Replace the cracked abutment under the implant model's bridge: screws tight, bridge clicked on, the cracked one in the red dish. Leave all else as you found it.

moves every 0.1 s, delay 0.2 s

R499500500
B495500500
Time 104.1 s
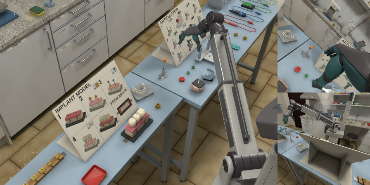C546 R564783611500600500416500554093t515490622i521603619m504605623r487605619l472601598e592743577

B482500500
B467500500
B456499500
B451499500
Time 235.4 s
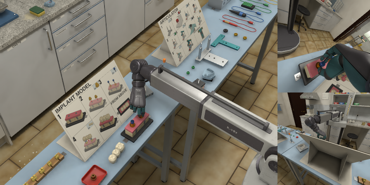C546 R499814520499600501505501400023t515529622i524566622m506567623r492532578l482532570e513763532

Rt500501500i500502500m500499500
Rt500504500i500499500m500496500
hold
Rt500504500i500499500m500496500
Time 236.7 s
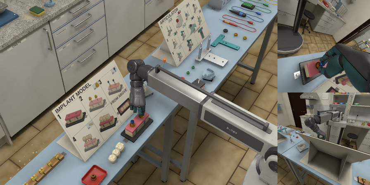C546 R499814520500600500507500400013t515534622i524561623m507563623r492532578l482532570e512763532

Rt502515494i498492498m500492497r500499496l502499496
R500500500500504500500i499492498m500492497r500499496l502499496
R500500500500523500500r500499496l501500496
R500500501500543500500r500499496l501499496
R500500501500553500500t502515494i498492498r500499496l501499496
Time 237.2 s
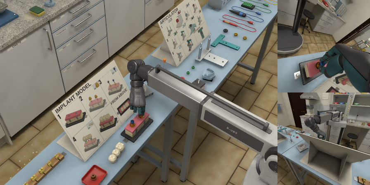C546 R499814520500600501500501400010t515536621i524560622m506561623r492530573l483531565e516763532

R500500501500555501500t502518493i498491498m499491496r500499496l501500496
R500500501500555501500t502520492i497490497m499489496r500499496
R499500501500555501500t502521491i497489497r500499496
R499500501501555501500m500490496r500500496l500501499
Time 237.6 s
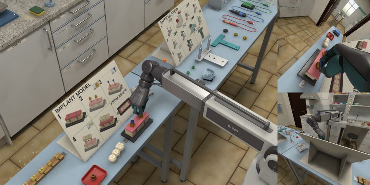C546 R499814520501600500429501429009t515536621i524560622m506561622r492529569l484530559e535763524

R499501501501554501500i498487496m500491496l500501499
R499501502500554501500
R499501502500554500500i498488497r499500497
R499501502501554500500
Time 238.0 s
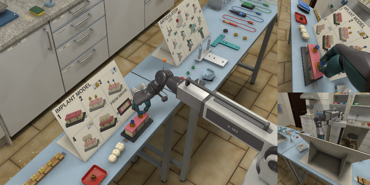C546 R499814520501600500400501504009t516536622i524560622m506560623r492529565l484531557e545763504

R498501502501555500500
R499501502501555500500
R499501502500555500500
R499501503500555499500
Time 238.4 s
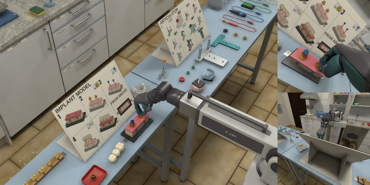C546 R499814520500600499435501576009t516535622i524559622m506559622r492529565l483531556e538763487

R500501503500555499500
R500501503500555499500t501522490i498491497m500494497
R500501503500555498500
R500501503499555498500
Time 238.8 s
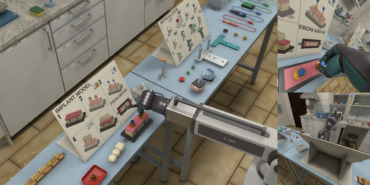C546 R499814520498600499512501599009t515535622i524558622m506559622r492529564l483531556e519763482

R501501502499555498500
R501500502498556499500
R501501502498552499500
R502501501498532499500t507523490i498494498m500491496
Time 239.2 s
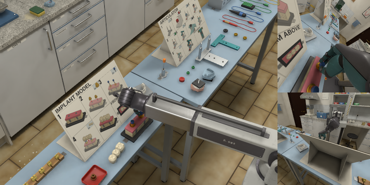C546 R498814520498600501581501559009t512535621i524557622m506560622r492529564l483531556e499763492

R502500501499511499500
hold
R501501501498500499500
Rt506517493i499495498m500493497
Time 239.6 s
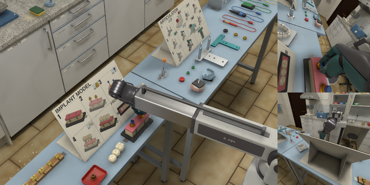C546 R499814520498600502597501523009t511535621i523557622m506560622r492529564l483531556e495763498

Rt502506498i500498499m500498499r500500499l500500501
Rt500499500i499500500m500501500r500499500l499500500
Ri500501500r500500499l501500500
Rt501500500m500501500r500501500l501500500
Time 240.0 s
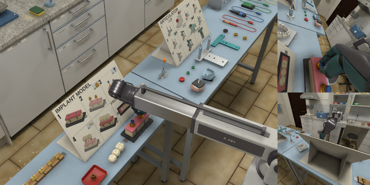C546 R499814520499600501597501523010t511534621i524557622m506561622r492529565l483531556e495763499

Rt501500500i500501500m500501500r500501500
Rt500498500i500503501m500503500
Rt502495500i500507501m500506500r500500503l500500502
Rt504495500i500507501m500504500r500499506l500500508
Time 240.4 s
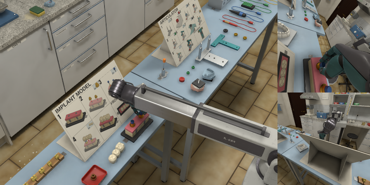C546 R499815520499600500597501523015t511531622i524559622m506563622r492529565l483531556e495763499

Rt503498500r499501510l499500510
R500499500500496500500t502500500i500502500l500499507
R500499500500477500500t501501500r500502505l500500505
R500500500500457500500r500501502l500501504
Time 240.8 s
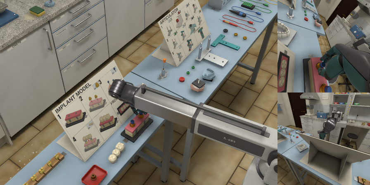C546 R499815520499600500597501525024t514527622i524566623m506567622r491530575l482531565e495763499

R501500500500448500500r500501502
R501499501501445500500l500501502
R500500500501445500500l500501502
R500500500501445500500
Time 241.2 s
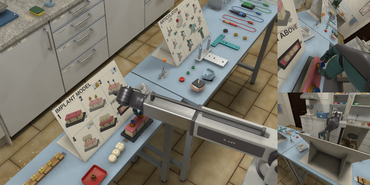C546 R499814520500600499556501583024t515528622i524566623m506567622r491531578l482532569e509763486

R500500500501445501500
R501500500500445501500
R501500501500445501500
R501500502500445502500
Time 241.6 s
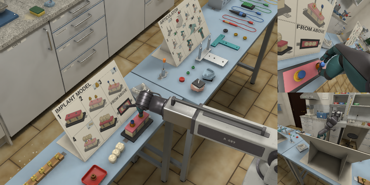C546 R499815520502600499476501597024t515528622i524566623m506567622r491531578l482532570e530763483

R501500502500445502500
R501499502500445501500
R500499502500445501500
R500499502499445502500
